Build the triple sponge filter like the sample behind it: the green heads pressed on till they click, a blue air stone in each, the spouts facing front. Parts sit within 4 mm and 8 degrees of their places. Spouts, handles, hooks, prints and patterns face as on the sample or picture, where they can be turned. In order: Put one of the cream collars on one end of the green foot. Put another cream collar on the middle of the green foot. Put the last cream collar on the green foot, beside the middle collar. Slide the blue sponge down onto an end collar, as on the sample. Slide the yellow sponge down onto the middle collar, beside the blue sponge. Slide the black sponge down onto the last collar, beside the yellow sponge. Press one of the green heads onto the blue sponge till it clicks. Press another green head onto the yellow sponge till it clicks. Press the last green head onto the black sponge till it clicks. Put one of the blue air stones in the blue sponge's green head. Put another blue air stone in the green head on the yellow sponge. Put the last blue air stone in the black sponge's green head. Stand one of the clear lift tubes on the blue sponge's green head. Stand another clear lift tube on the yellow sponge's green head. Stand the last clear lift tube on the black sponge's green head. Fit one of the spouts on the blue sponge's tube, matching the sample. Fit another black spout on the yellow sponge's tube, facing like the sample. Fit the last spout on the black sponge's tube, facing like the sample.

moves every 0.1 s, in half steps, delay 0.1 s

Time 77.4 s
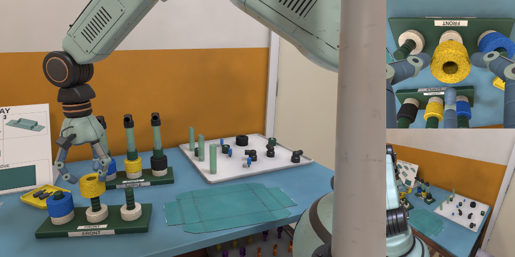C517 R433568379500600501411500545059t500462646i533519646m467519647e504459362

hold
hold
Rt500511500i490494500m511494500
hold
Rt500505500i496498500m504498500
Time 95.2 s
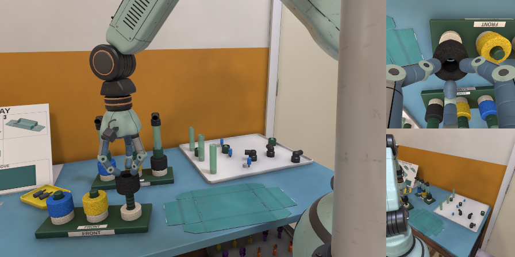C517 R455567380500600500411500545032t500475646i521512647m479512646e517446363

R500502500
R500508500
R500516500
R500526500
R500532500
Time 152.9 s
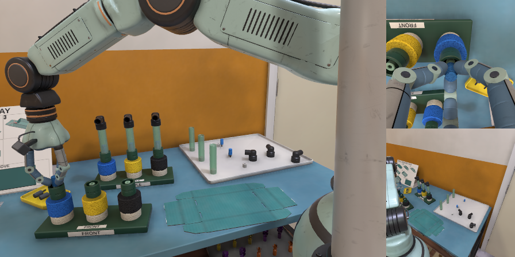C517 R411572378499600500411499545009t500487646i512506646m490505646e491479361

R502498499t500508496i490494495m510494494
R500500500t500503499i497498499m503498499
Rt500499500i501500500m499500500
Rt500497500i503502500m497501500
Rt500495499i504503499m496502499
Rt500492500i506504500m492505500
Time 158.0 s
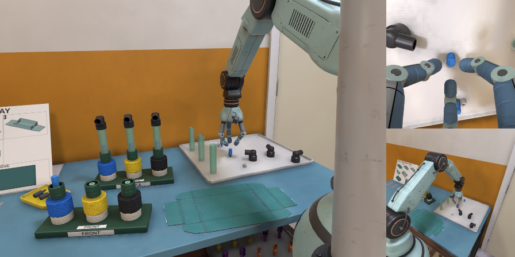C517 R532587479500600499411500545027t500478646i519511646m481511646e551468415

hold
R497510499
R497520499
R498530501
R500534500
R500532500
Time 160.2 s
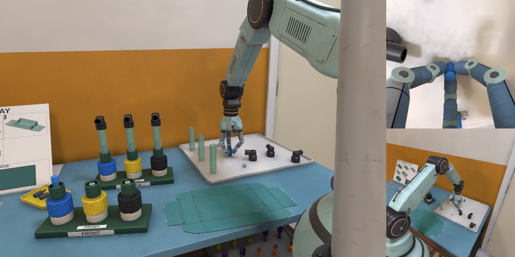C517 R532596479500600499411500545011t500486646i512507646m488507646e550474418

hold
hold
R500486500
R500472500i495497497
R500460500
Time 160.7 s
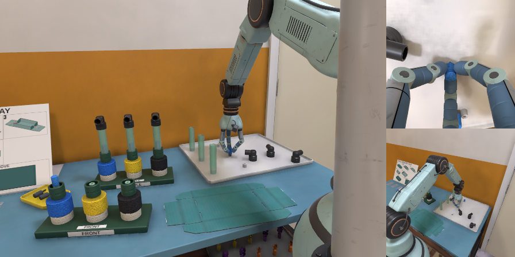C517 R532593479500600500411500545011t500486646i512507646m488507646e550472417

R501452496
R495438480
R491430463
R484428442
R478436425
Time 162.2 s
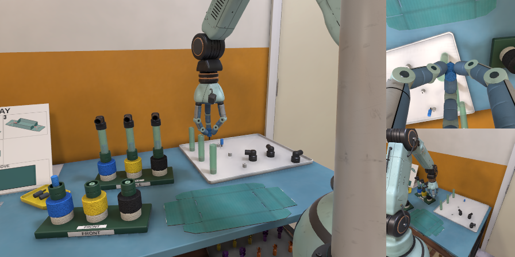C517 R504558424500600499411501545011t500486646i512507646m488507646e545435376

R427488424
R424490427
R421492430
R415494432i496496498
R412496437497498503500
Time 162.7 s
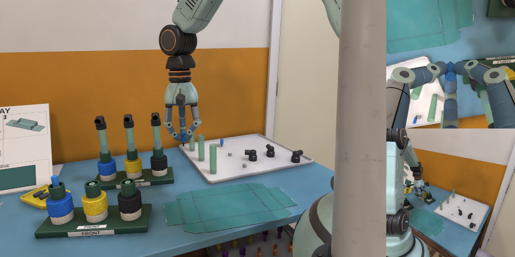C517 R483555404501600499411501545011t500486646i512507646m488507646e538435368

R412500442
R409502445498500501500
R408504448
R404506451
R405510457499500503500
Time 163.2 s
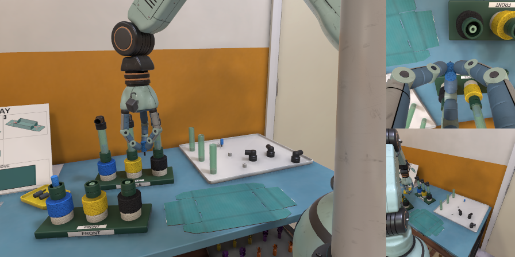C517 R459556388501600498411502545011t500486646i512506646m489507646e524441365

R402514462
R403518466
R414524473i495498498m504496498
R428530483
R454530491499500503500
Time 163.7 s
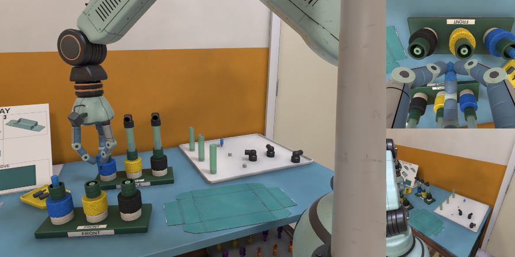C517 R435561380501600498411501545011t500486646i512507646m488506646e508455363

R480528496
R494516500
hold
hold
hold
R500508500501500502500
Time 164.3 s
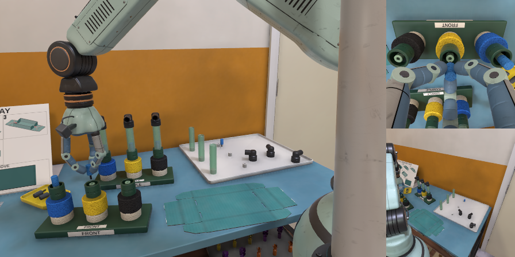C517 R432565379500600497411501545011t500486646i512507646m488506646e505458363

R500514500501500504500
R502514499
R502512499
R500512500
R500512500
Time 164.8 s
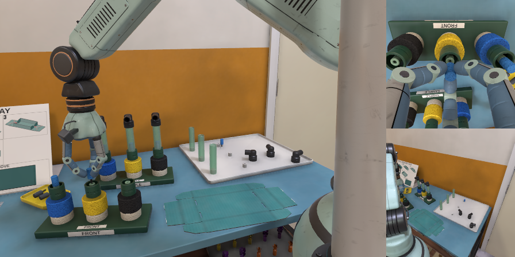C517 R432568379498600498411499545011t500486646i512507646m488506646e505458363

R500508500
hold
hold
R500510500t500507497i492494496m509495496
R502516499t500510495i488492493m513493493
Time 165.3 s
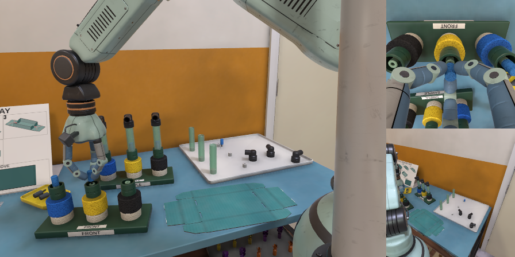C517 R432569379498600498411499545011t500486646i512507646m488506646e504459363

R502520499
R499520498t500510495
R499516498i488492493m512493493
hold
R500506500
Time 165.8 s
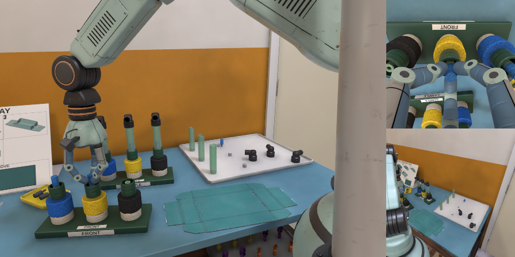C517 R432572379498600498411499545009t500487646i511506646m489506646e504460364

R500502500
hold
hold
R500500500
R500496500
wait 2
Rt500508497i491494495m509494495
R500500500t500503499i497498499m503498499
Rt500499500i501501500m499501500
Rt500497500i503502500m497502500
Rt500495499i504502499m496502499
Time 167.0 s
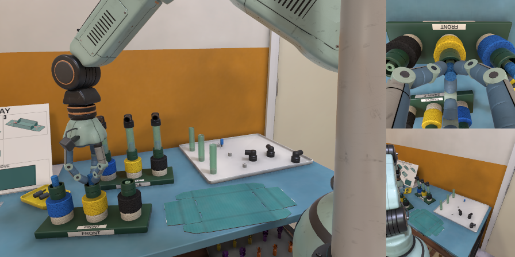C517 R432572379498600498411499545013t500485646i513507647m488507647e504460363

Rt500493500i506504500m493504500
Rt500495500i505503500m495503500
hold
Ri501501500
hold
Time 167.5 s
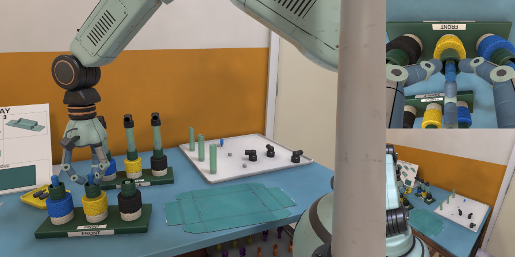C517 R432572379498600498411499545027t500479646i519511646m482511646e504460364

hold
R500486500
R502472499
R508464499
R520464504
R546468509
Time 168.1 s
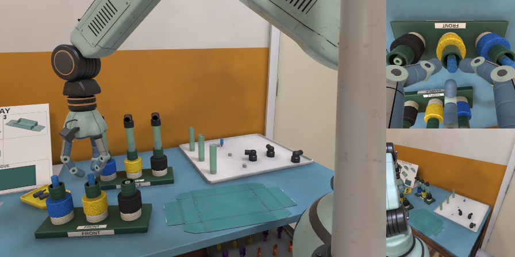C517 R434565379498600498411499545027t500479646i519511646m482511646e507455363

R572472517
R587476525502500499500
R596482532
R598486538
R597488542
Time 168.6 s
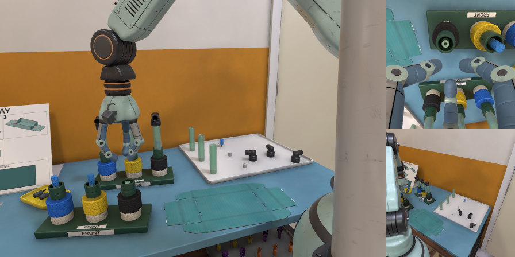C517 R458559387497600499411498545027t500479646i519511646m482511646e523442365

R597490547501500497500
R594492552
R590494558
R587496561
R584498564502500499500
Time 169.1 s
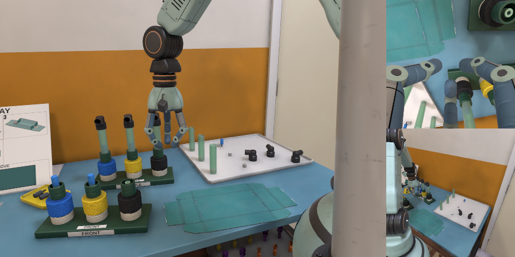C517 R482557402498600499411498545027t500479646i519511646m482511646e538435368

R584500570
R579502574503500497500
R574502578
R568504580
R566506585
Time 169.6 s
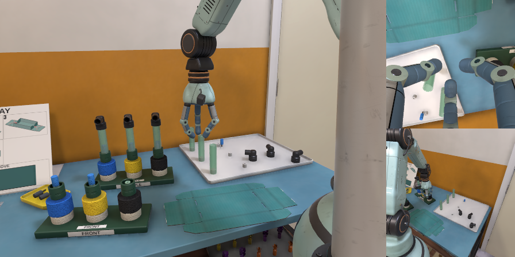C517 R503557422498600500411498545027t500479646i519511646m482511646e546435375

R561506589
R557508590
R551510592504500499500
R548514594
R543516597
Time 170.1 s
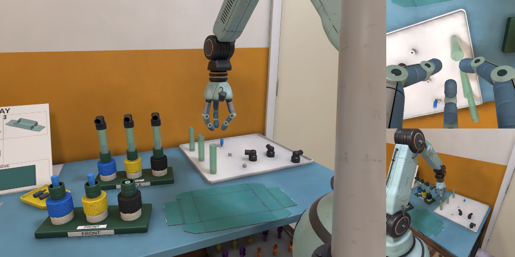C517 R518560448498600501411498545027t500479646i519511646m482511646e549441388

R537516599
R531518601
R527520601504500499500
R521524603
R517526604
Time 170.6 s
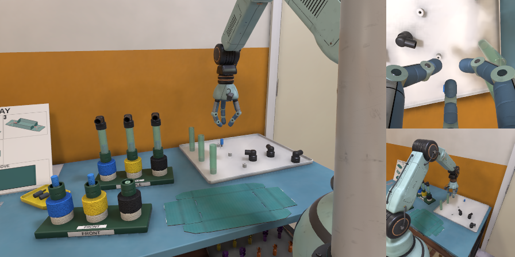C517 R526565475499600501411498545027t500479646i519511646m482511646e550455405

R513532604
R508536601
R503540599504500501500
R499548594
R495556578
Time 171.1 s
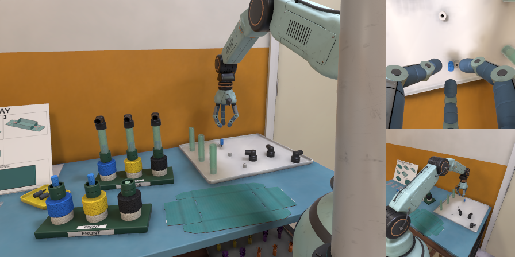C517 R527575502498600502411498545027t500479646i519511646m482511646e550482422

R494562561
R494552536
R496540514
R497518503
R498508501502500499500
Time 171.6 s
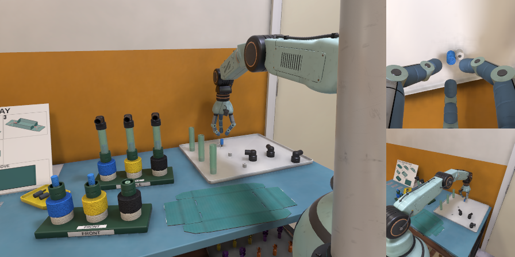C517 R526587511498600503411497545027t500479646i519511646m482511646e550502428

hold
hold
R500508500
R500520500
R500530500
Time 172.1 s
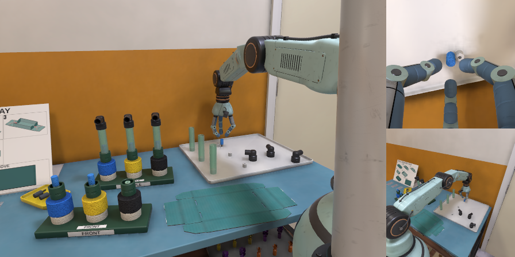C517 R526589511499600504411497545027t500479646i519511646m482511646e550503428

R498536501
R498532501
R500522500
R500512500
hold
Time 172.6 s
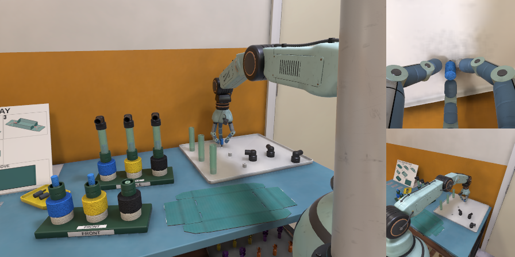C517 R526596511499600504411497545027t500479646i519511646m482511646e550508429

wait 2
Rt500504500i496498500m504498500
hold
Ri496498500
Rt500504500i496498500m504498500
Ri496498500m504498500
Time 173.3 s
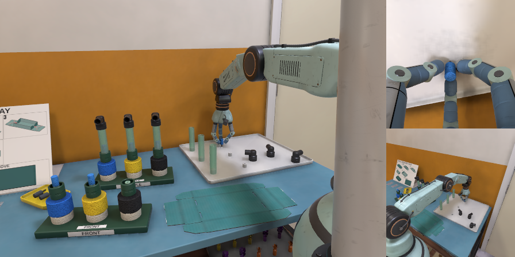C517 R526596511499600504411497545019t500482646i515509646m485509646e550508429

Rt500504500i496497500m504498500
Rt500504500i496497500m504497500
Rt500499500i499499500m501499500
Rt500503498i495497497m505497497
Ri494497496
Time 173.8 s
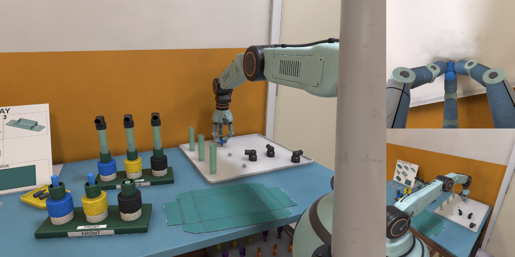C517 R526596511499600504411497545012t500485646i512507647m488507647e550508429

Rt500505498m506497497
hold
Ri495497498
hold
hold
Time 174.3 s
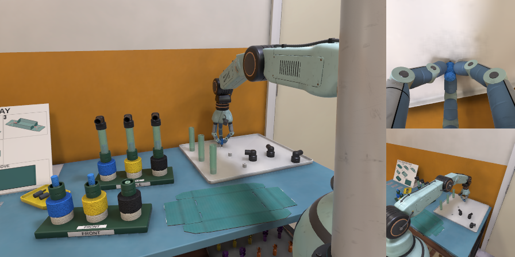C517 R526596511499600504411497545011t500486646i512507646m489507646e550508429

R500486500
R500472500
R502460499
R502456495
R500440483
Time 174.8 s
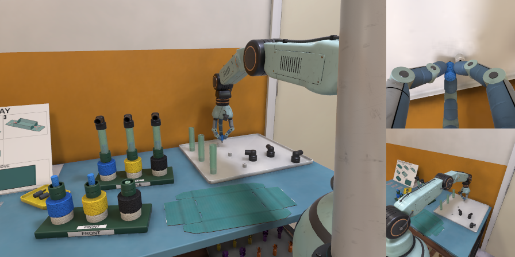C517 R526589511499600504411497545011t500486646i512507647m489507646e550502428

R500430464
R499428441
R496436423
R492444412
R489452407
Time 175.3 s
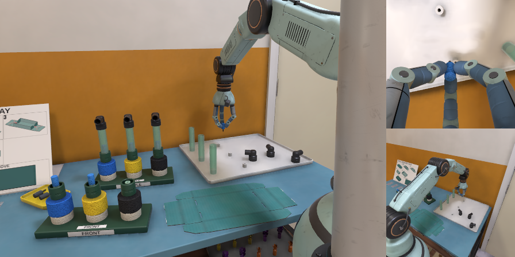C517 R526571494499600504411497545011t500486646i512507647m489507646e550471417

R485460403
R481466403
R476470400
R472474402
R468478403
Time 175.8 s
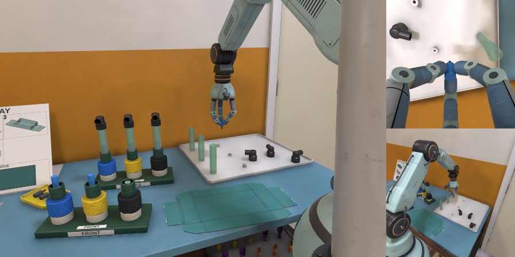C517 R521562468499600505411497545011t500486646i512507647m489507646e549449399

R466480402
R462482403
R459484406
R455486408497500499500
R451488409
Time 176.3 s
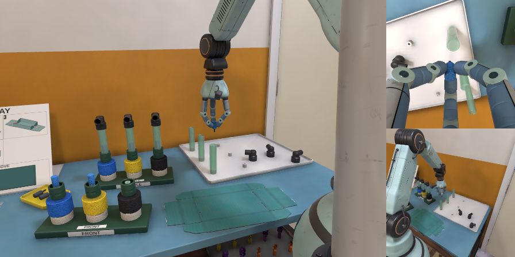C517 R511557442499600504411498545011t500486646i512507647m489507646e547438382

R447492410
R444494412
R441494415
R437496416
R434498419
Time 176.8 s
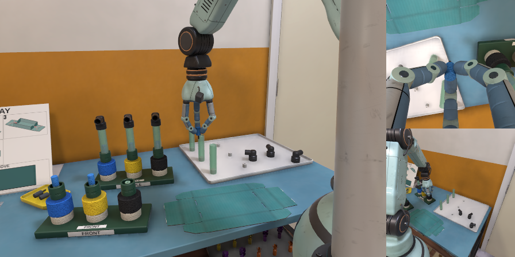C517 R496555418500600504411498545011t500486646i512507647m489507646e543434371

R432500420
R429502423
R425504425
R424508429
R422510434
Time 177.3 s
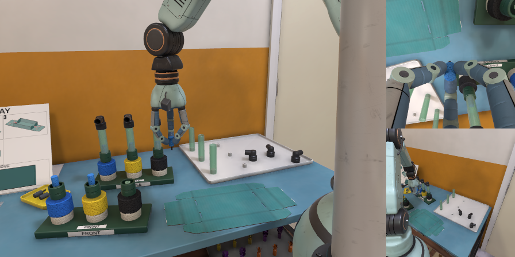C517 R476556396500600504411498545011t500486646i511507647m489507646e535435365

R419514437
R418518440498500501500
R426524452
R441528464
R463528479
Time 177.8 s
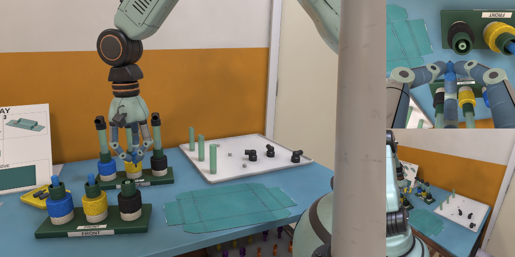C517 R456561382501600504411499545011t500486646i512507647m489507646e521443362

R483526493
R496516499
hold
hold
hold
R500508500497500503500i494497497m505496498
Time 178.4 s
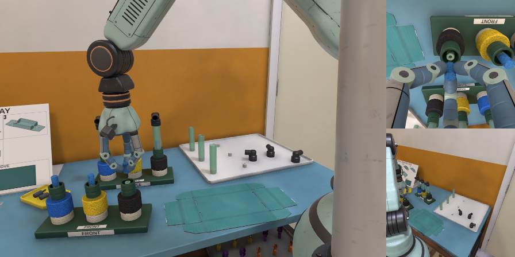C517 R454565380500600503411499545011t500486646i512507647m489507646e518445362

R500514500494500506500
R501514502496500506500
R501512502
R500512500
R499512498
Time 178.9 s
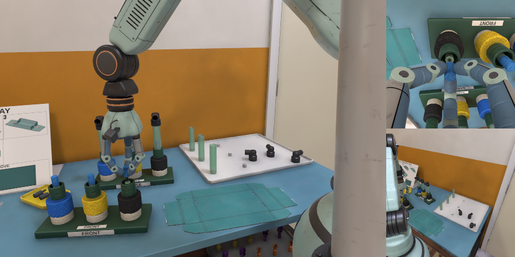C517 R454568381497600501411497545011t500486646i511507646m488506647e517446363

R500508500
hold
hold
hold
R499510498t500507497i491495495m509495494
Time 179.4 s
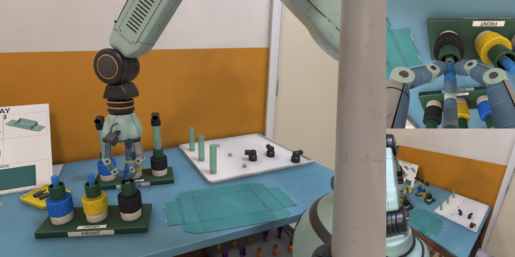C517 R454569381497600501411497545011t500486646i511507646m488506647e517446363

R500516500t500510496i487492493m514492492
R500520500t500511495
R500520500
R500514500
hold
